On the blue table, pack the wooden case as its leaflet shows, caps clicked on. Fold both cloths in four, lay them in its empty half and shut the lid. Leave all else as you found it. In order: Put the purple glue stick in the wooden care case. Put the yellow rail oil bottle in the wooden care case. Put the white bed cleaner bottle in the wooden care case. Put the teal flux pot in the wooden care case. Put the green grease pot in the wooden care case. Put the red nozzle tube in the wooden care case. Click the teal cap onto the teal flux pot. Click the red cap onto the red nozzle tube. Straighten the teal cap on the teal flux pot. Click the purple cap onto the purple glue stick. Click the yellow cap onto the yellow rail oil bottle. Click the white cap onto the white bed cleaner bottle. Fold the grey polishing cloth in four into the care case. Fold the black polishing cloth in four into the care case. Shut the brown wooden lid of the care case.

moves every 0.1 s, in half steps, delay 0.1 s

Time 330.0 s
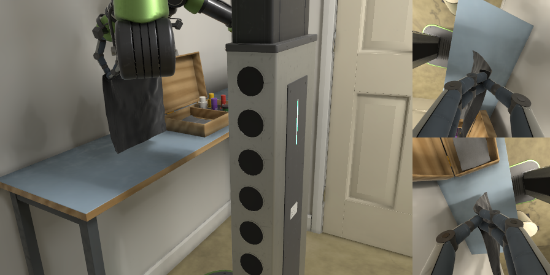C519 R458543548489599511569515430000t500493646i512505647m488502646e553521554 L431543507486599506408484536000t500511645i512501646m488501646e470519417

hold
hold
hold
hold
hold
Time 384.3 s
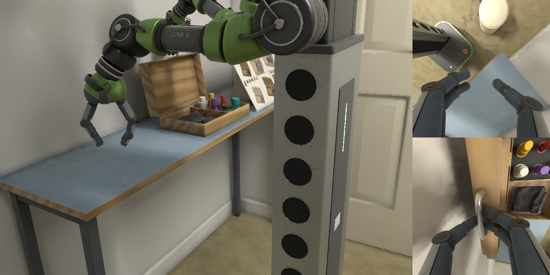C519 R458544635473596500581522445005t500488646i512511646m488510647e531521556 L440571452500600501401500488039t500529646i512472647m488473647e532510411

Ri500496501m500499500
Ri500496500
Rt500502499i500498500m500498499
Rt500508497i500497498m500494498
Rt500513495i500493496m500489496
Rt500516493i500490495m500486494
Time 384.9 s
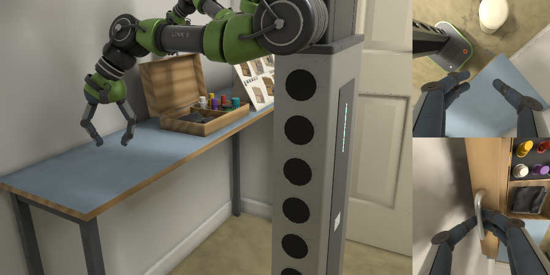C519 R458544635473596500581522445002t500488645i512507647m488508647e531521556 L440571452500600501401500488039t500529646i512472647m488473647e532510411

Ri500490495
Ri500490496m500486494
Rt500509496i500490496m500486493
hold
Rm500486493
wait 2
R504494495
R507494492
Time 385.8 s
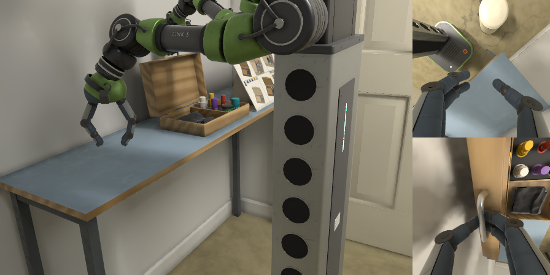C519 R459544635473596500581522445000t500494643i512503645m488506646e531521555 L440571452500600501401500488039t500529646i512472647m488473647e532510411

R516492488
R525488480
R533486474500500503500
R541486471
R544486468501500504500
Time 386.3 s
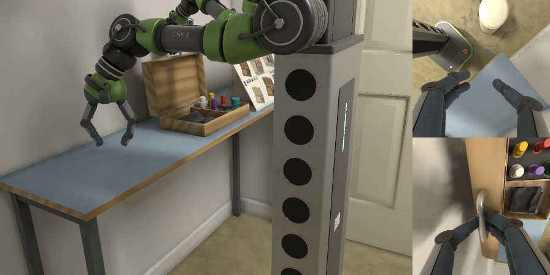C519 R462543633472596500581523445000t500494643i512503645m488505646e533522553 L440571452500600501401500488039t500529646i512472647m488473647e532510411

R547486466
R549488465
R550484464501500504500
R552486462m500486493
R552488462501500504500
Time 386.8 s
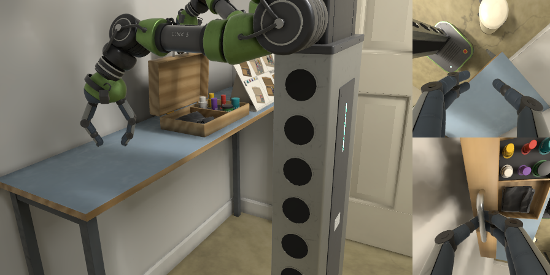C519 R471542627470595500580525445000t500495643i512502645m488505646e538524546 L440571452500600501401500488039t500529646i512472647m488473647e532510411

R552494462501500504500
R552498462501500504500
R553500464
R553502464502498503500
R551506465502500503500
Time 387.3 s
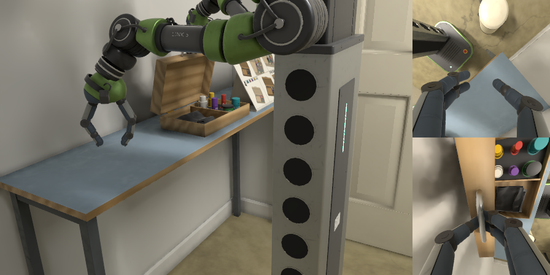C519 R480542620468595501579528446000t500495643i512502645m488504646e544525537 L440571452500600501401500488039t500529646i512472647m488473647e532510411

R551508465502500506500
R551510465502500506500
R551512465502500506500
R547514466502500506500
R544516468t500509497m500486493
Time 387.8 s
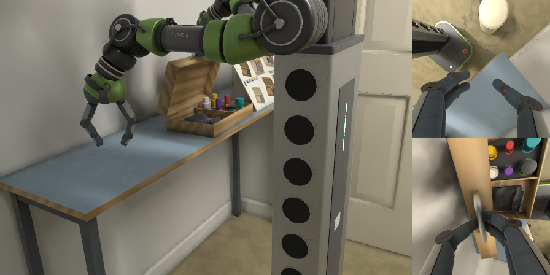C519 R489545614464593503578532447000t500495643i512501645m488503646e548526526 L440571452500600501401500488039t500529646i512472647m488473647e532510411

R538516473501500504500
R528512478t500509496
R519508485t500510495i500492496m500487493
R510502490t500512493
Rt500512494
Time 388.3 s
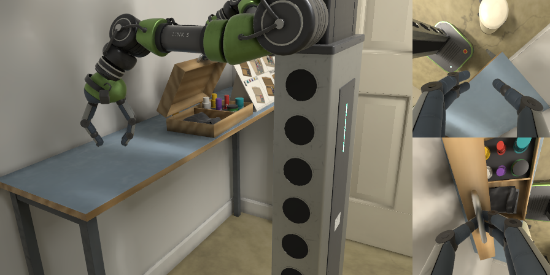C519 R495548610462592504578534447000t500495644i512501645m488502645e550525518 L440571452500600501401500488039t500529646i512472647m488473647e532510411

hold
hold
R507498492500498503500
R513502490
R521506484
R527510479500498503500
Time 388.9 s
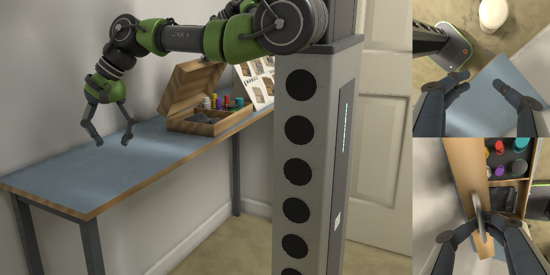C519 R496549610461592503578535448000t500495643i512501645m488502645e550525517 L440571452500600501401500488039t500529646i512472647m488473647e532510411

R533516474499498506500
R535520473501496507500
R538522473502496509500
R538524473502496509500
R538526473503498508500
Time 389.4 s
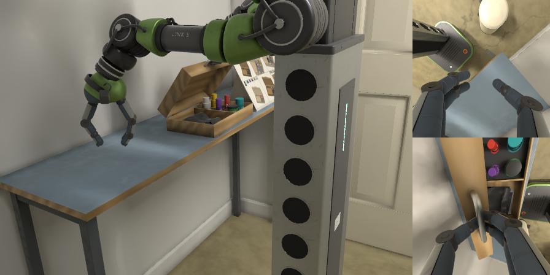C519 R502552606458591503577538449000t500496643i512501645m488502645e550524511 L440571452500600501401500488039t500529646i512472647m488473647e532510411

R536528472503498508500
R535528473505498509500
R535530473506498511500
R532532475507500512500
R530534477507500512500
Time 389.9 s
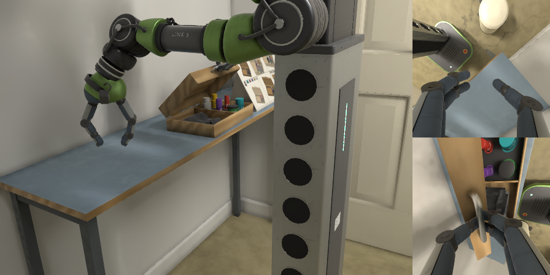C519 R509558602452588505576544452000t500496643i512501645m488502645e547522504 L440571452500600501401500488039t500529646i512472647m488473647e532510411

R527536479508500514500
R525538480509500515500m500490495
R524540482509500515500
R522540483509500515500
R520542487509500515500
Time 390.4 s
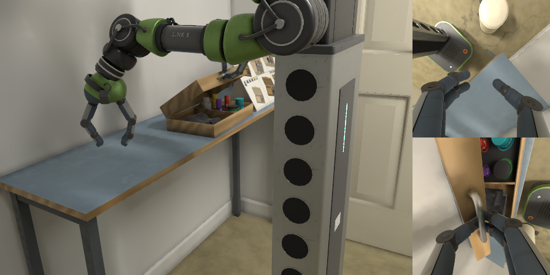C519 R513565598444582510571554454000t500496643i512501645m488502645e542521500 L440571452500600501401500488039t500529646i512472647m488473647e532510411

R517546489511500517500
R515548491509500515500
R511546491509500515500
R508542494508500514500
R505536496507500512500
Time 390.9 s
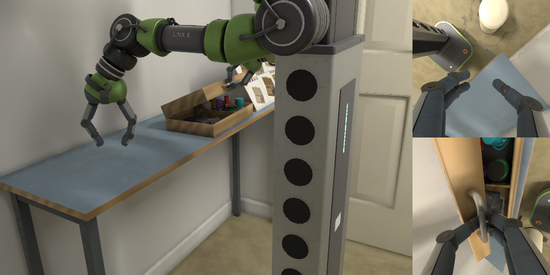C519 R517573596436575515564564458000t500496643i512502644m488502645e538521501 L440571452500600501401500488039t500529646i512472647m488473647e532510411

R503528498
R502520499504500505500
R500514500502500503500
hold
hold
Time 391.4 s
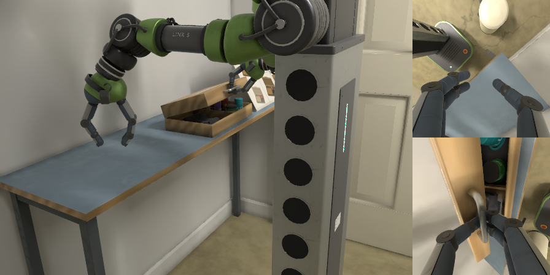C519 R518578595432571518561569460000t500497643i512502644m488502645e537521502 L440571452500600501401500488039t500529646i512472647m488473647e532510411

hold
hold
R497506502500500500500
R497512502502500503500
R498520501504500505500
R498526501506500508500
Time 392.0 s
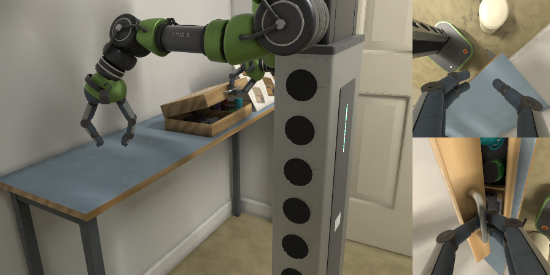C519 R518579595431570519560570461000t500497643i512502644m488502645e537521503 L440571452500600501401500488039t500529646i512472647m488473647e532510411

R498530501506500511500
R497532502506500511500
R497532502507500509500
R495532504507500509500
R495532504507502509500
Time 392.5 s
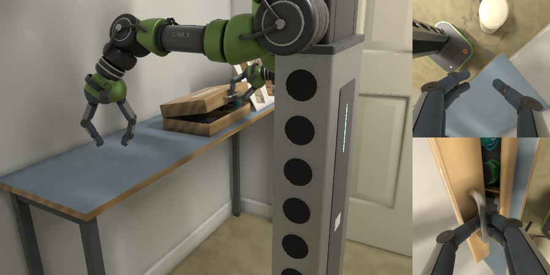C519 R518584595427564523555575464000t500497643i512502644m488502645e537522506 L440571452500600501401500488039t500529646i512472647m488473647e532510411

R495532504507502509500
R498532501507502509500
R502530499507500509500
R503526498506500508500
R505524496505500506500
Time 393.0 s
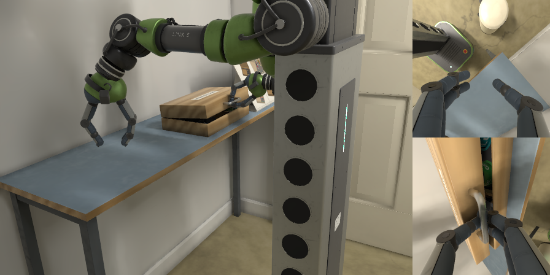C519 R518590595423558527549581468000t500497643i512502644m488502645e538523510 L440571452500600501401500488039t500529646i512472647m488473647e532510411

R503520498504500505500
R503516498504500505500
R502512499
R502510499502500503500t500508496i500493497m500492496
Rm500491496
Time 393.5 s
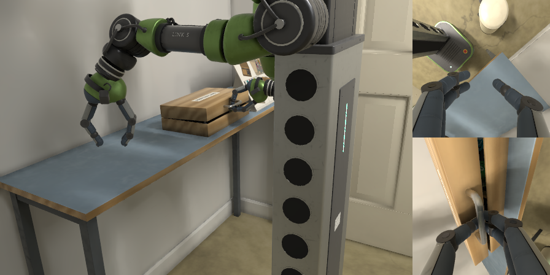C519 R518593595421554529547583470000t500497643i512502645m488502645e539524513 L440571452500600501401500488039t500529646i512472647m488473647e532510411

Rt500509495i500492496
Rt500510495m500490496
Rm500490495
Rt500505498i500496499m500494498
Rt500498501i500501501m500501500
Rt500498501i500502501
Ri500501500
R500500500
hold
Rt500500499i500498499m500497499
Rt500499500i500499500m500499500
R500502500m500499500
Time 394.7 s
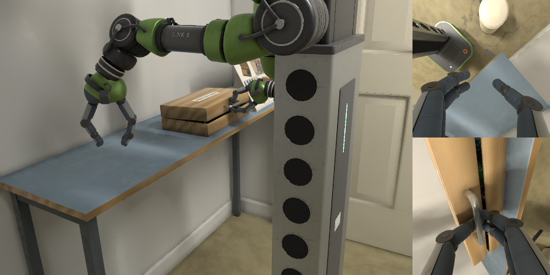C519 R518594595421554529546584470000t500495643i512503646m488503646e539524514 L440571452500600501401500488039t500529646i512472647m488473647e532510411

R500504500
R500508500
R500510500t500504498i500496498m500496497
R500512500t500510495i500491496m500491495
R500510500m500491496
R500510500t500504499i500497499m500497499
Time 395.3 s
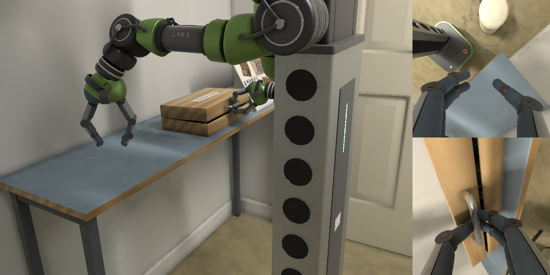C519 R518595595421554529546584470000t500495643i512501645m488501645e540524515 L440571452500600501401500488039t500529646i512472647m488473647e532510411

R500510500t500499501i500502501m500501501
Rt500504499i500498499m500497499
Rt500510495i500493496m500492496
Rt500513494i500491495m500489495
hold
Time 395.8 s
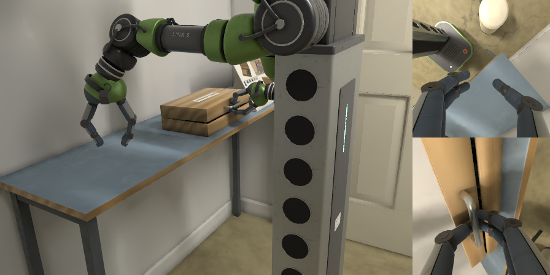C519 R518596595421554529546584470000t500494643i512501645m488500645e540524516 L440571452500600501401500488039t500529646i512472647m488473647e532510411

hold
hold
R502496499t500509496i500495498m500494497
R503490498t500503499i500499500m500499499
R505484496t500499501i500503501m500502500
R505484496
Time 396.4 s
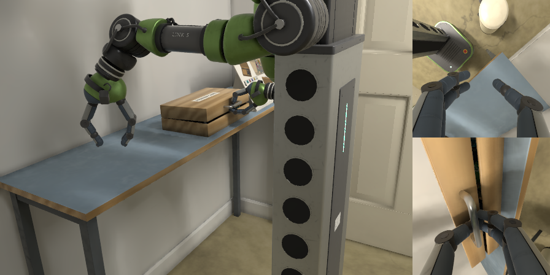C519 R518595595421554529547583470000t500494643i512501645m488501645e540524515 L440572452500600501401500488039t500529646i512472647m488473647e532510411

R505486496t500502500i500500499m500499500
Rt500503498i500498499m500498499
Rt500499500i500500501m500501500
Rt500505497i500496499m500496498
Rt500511495i500492497m500492496
Rt500510495
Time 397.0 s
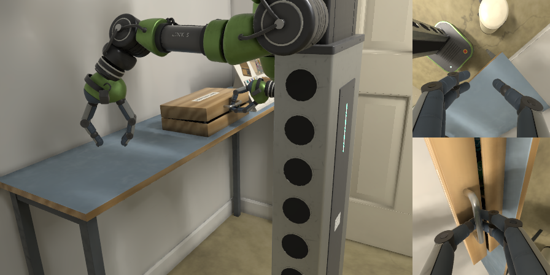C519 R519593594421554529546584470000t500494643i512502645m488501645e539524514 L440571452500600501401500488039t500529646i512472647m488473647e532510411

Rt500511494i500492496m500492496
R503496498t500503497i500500498m500500498
R505494496t500489501i500514501m500515501
Rt500479502i500520502m500521502
R506494498t500478503i500522503m500523503
R506494498t500485502i500514501
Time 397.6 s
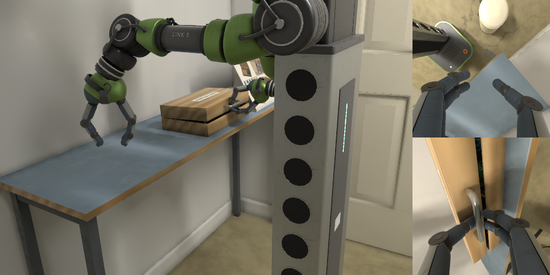C519 R519593594421554529546584470013t500484643i512514646m488515646e539524514 L440571452500600501401500488039t500529646i512472647m488473647e532510411

Rt500488502m500507500
R502496499t500490502
R502496499t500491502
R505494496
R506492495t500493502m500499500
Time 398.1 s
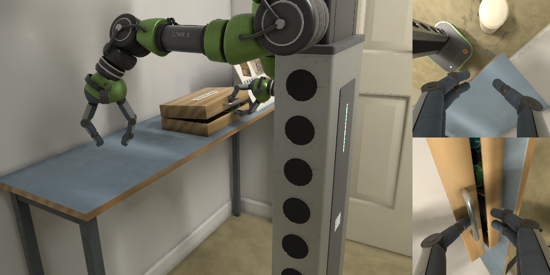C519 R521592593421554529546584470033t500474645i512525647m488525647e538524513 L440571452500600501401500488039t500529646i512472647m488473647e532510411

R511490491
R514486489
R522482486t500498501
R523480484t500503500
R520482487t500505499
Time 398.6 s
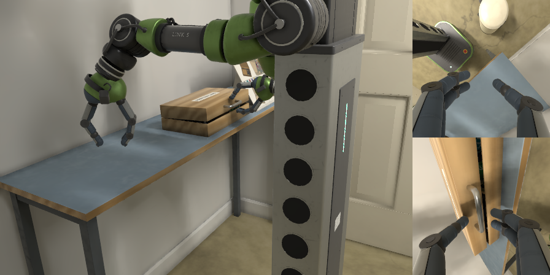C519 R523590591421554529546584470038t500469647i512525647m488524647e536524513 L440571452500600501401500488039t500529646i512472647m488473647e532510411

Rt500505499
hold
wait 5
R500500503
hold
hold
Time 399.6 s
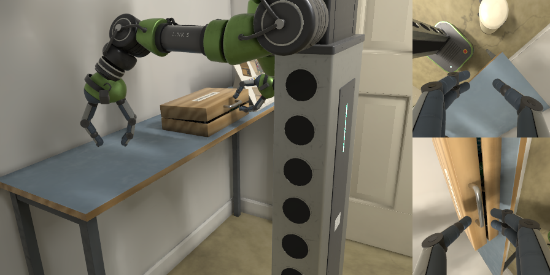C519 R525588590421554529546584470033t500474646i512525647m488524647e535523513 L440571452500600501401500488039t500529646i512472647m488473647e532510411

hold
hold
R499492498498500497500t500506500i500495500m500495500
R500482500494500492500
R500468500492500486500t500506500i500495500m500495500
R500456500488500481500t500506500i500495500m500495500
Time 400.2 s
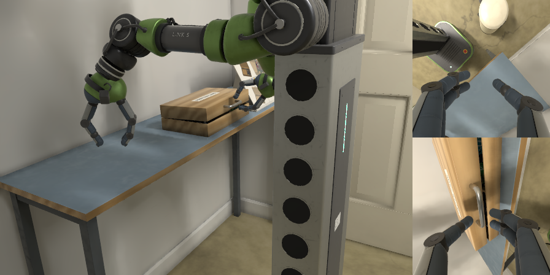C519 R525587590422555528547583469026t500478646i512522647m488521647e534523512 L440571452500600501401500488039t500529646i512472647m488473647e532510411

R498452501487502480500t500506500i500495500m500495500
R495454504486502478500t500506500i500495500m500495500
R488458507484502477500t500506500i500495500m500495500
R484464512486500475500t500506500i500495500m500495500
R477470516485500474500t500506500i500495500m500495500
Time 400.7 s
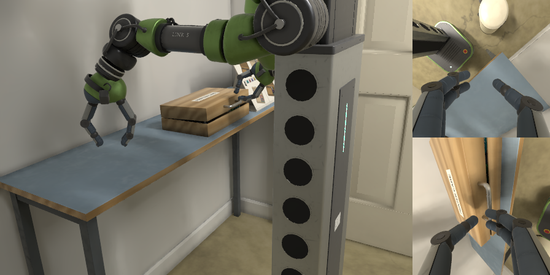C519 R525579591430567523557573462010t500487646i512515647m488514647e531521504 L440571452500600501401500488039t500529646i512472647m488473647e532510411

R473474521485500474500t500506500i500495500m500495500
R468480525485502474500i500495500m500495500
R465482527485502474500i500495500m500495500
R464486528485502474500i500499500m500499500
R465490527485502474500t500509495i500494497m500494497
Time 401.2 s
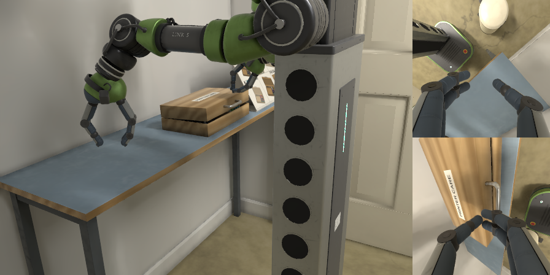C519 R520575594443581515569557455000t500494646i512508647m488507647e537520499 L440571452500600501401500488039t500529646i512472647m488473647e532510411

R467498526486502475500t500518490i500487493m500486493
R469508522488502474500t500527481i500478488m500478488
R473518521489502476500t500521487i500483491m500482491
R478524517491502479500t500513492i500488494m500488494
R483524514492500483500t500505497i500495498m500495498
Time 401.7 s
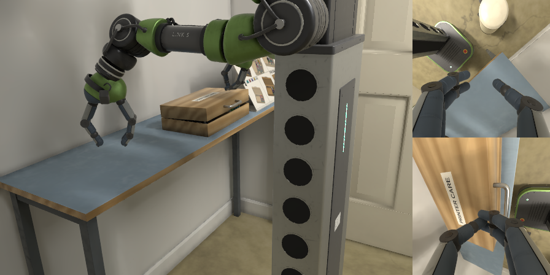C519 R514575599458591507577540450000t500502642i512503644m488502645e545521501 L440571452500600501401500488039t500529646i512472647m488473647e532510411

R487520510493500488500t500499500i500500501m500500499
R492520506t500496502i500503501m500503501
R497522502
R500524500t500497501
R500522500
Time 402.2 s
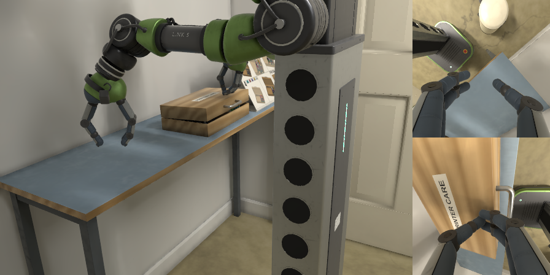C519 R512580601466594503580531448000t500499643i512505646m488505646e548522504 L440571452500600501401500488039t500529646i512472647m488473647e532510411

R500520500
R500522500i500502501
R500524500
R500524500i500504502m500502500
R498526501i500505503
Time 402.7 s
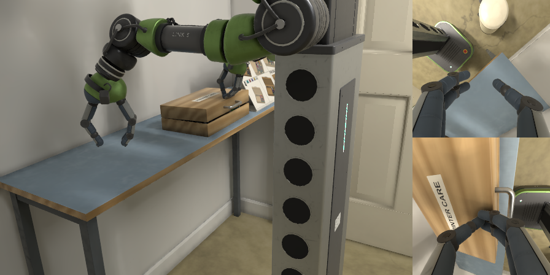C519 R512583601466594504580531448000t500497643i512503643m488505646e548522505 L440571452500600501401500488039t500529646i512472647m488473647e532510411

R498528501t500498500
R497526502m500502501
R497524502
Rt500498501i500507504
Rt500504498i500503502m500498500
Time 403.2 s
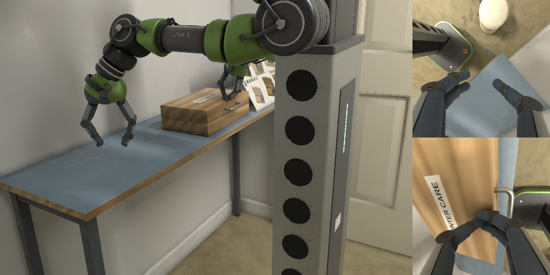C519 R512585600466594504579531448000t500496643i512502642m488504644e548522505 L440571451500600501401500488039t500529646i512472647m488473647e532510411

Rt500516491i500493498m500489495
Rt500526483i500485493m500481490
Rt500526483i500484492m500481489
hold
Rt500523485
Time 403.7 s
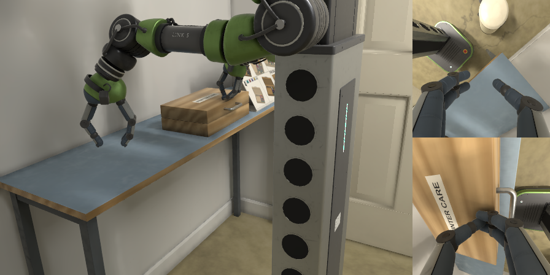C519 R511585601466594505579532448000t500500640i512500642m488500643e548523505 L440572452500600501401500488039t500529646i512472647m488473647e532510411

Ri500485492
hold
Rm500483490
Rt500524486i500484492
hold
R503520498
R505524496
R505526496t500523485
R505528496
R505530496
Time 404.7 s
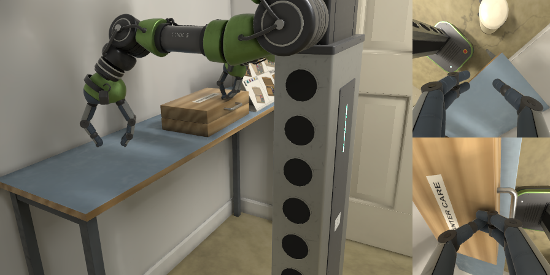C519 R511585601465594505579532448000t500500641i512499643m488500643e548523505 L440572451500600501401500488039t500529646i512472647m488473647e532510411

hold
R505532496
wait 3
R505520496t500520488i500488493m500486492
R505508496t500499499i500507501m500505500
R505490496t500471505i500530505m500524504
R505470496t500459504i500536505m500537503
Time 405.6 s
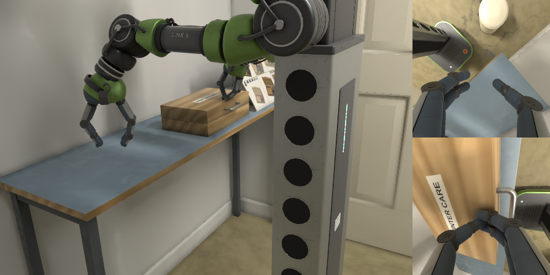C519 R512585601465594504580532448000t500498641i512501642m488503644e548523505 L440572452500600501401500488039t500529646i512472647m488473647e532510410

R508452494501500504500t500463504m500535503
R516448488503500510500i500533502m500532500
R526448482506498518500i500526499m500516499
R534450479510498523500t500497500i500510500m500505500
R541460478511498524500i500500501m500498500
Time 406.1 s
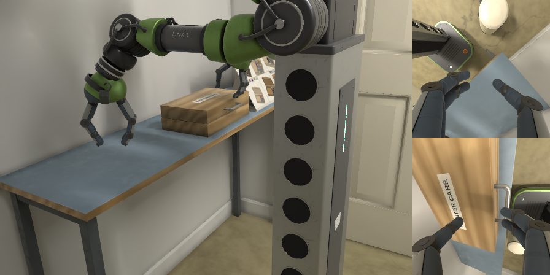C519 R514577599461592505578537449068t500459646i512545646m488544646e547522502 L440571452500600501401500488039t500529646i512472647m488473647e532510411

R544468476511498524500i500495500
R549482475510498523500i500496500
R553492474508496519500
R558502473506496518500
R559506472506496518500
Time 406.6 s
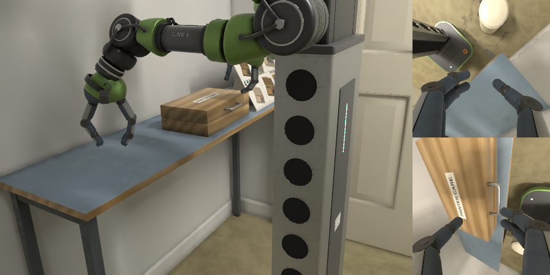C519 R523571595447584511572551453066t500458646i512541647m488542646e538521500 L440571452500600501401500488039t500529646i512472647m488473647e532510411

R558508473505498516500
R552508475505498516500
R542508480503498513500
R532506485502498509500
R520504490501498504500
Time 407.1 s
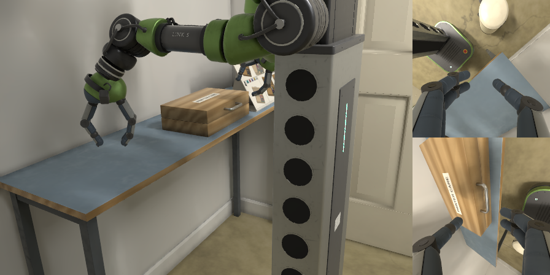C519 R533573590438577513566560456066t500458646i512541647m488542646e531521505 L440571452500600501401500488039t500529646i512472647m488473647e532510411

hold
hold
hold
hold
R501492502498500497500t500491500i500509500m500508500 L500496500t500507500i500493500m500492500
R505482504495500494500t500483500i500517500m500516500 L500492500t500516500i500484500m500484500
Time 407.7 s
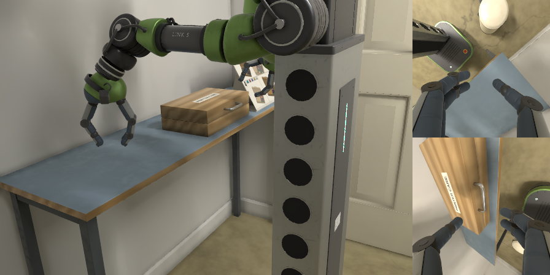C519 R534573589437577513566561457067t500458646i512541647m488542646e531522507 L440571452500600501401500488040t500529646i512472647m488472647e532510411

R508468504491500489500t500482500i500518500m500518500 L500488500t500523500i500477500m500477500
R511458504487498487500 L500484500t500520499i500480499m500480499
R511450504486498485500 L502482499t500512499i500487499m500487499
R511446504485498484500 L502480499
R511446504486498483500 L502478499
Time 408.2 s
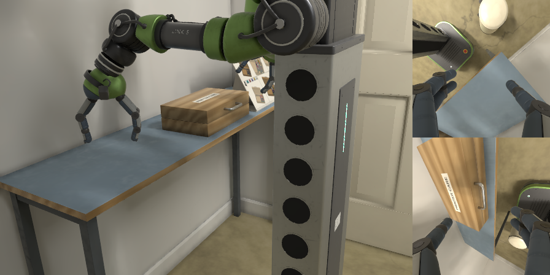C519 R536566590443582507571553454104t500439646i512560647m488560647e532522507 L440569452500600501401500488089t500554645i512447647m488447647e532510411

R512446506486498483500 L500478500
R511450504488500484500 L500480500
R511454504489500486500 L500482500
R508464504490500487500 L500486500
R505472504 L500490500
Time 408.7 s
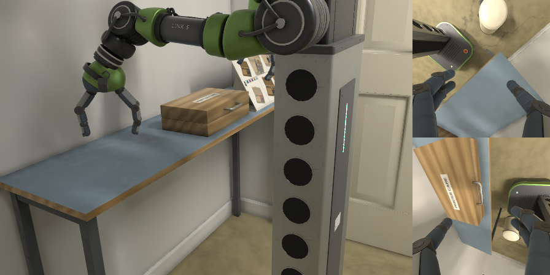C519 R538557590452588500576541450105t500438646i512560647m488561647e534522508 L440565452500600501401500488091t500555645i512446647m488446647e532509410

R504482502494500495500
hold
L500498500
R500500500500500500500
hold
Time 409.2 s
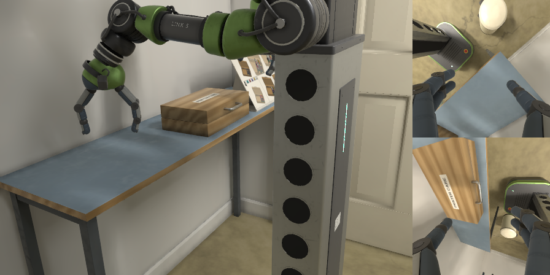C519 R539554591455589496577537449105t500438646i512560647m488561647e536523509 L440564452500600501401500488091t500555645i512446647m488446647e532510410

hold
hold
hold
hold
hold
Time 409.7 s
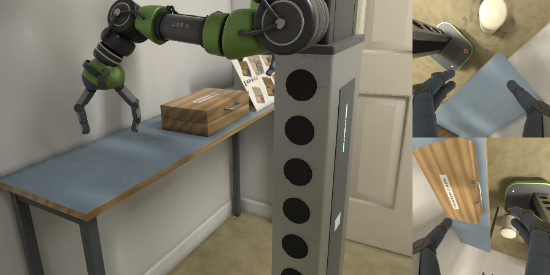C519 R539554591455589497577537449105t500438646i512560647m488561647e536523509 L440564452500600501401500488091t500555645i512446647m488446647e532510410

hold
hold
hold
hold
hold
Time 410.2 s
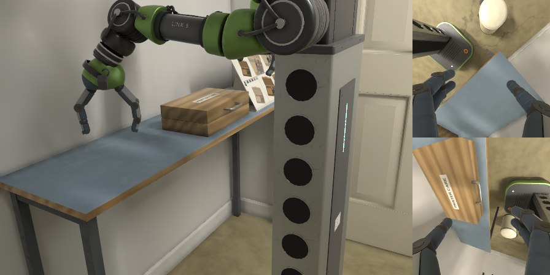C519 R539554591455589497577537449105t500438646i512560647m488561647e536523509 L440564452500600501401500488091t500555645i512446647m488446647e532510410

done
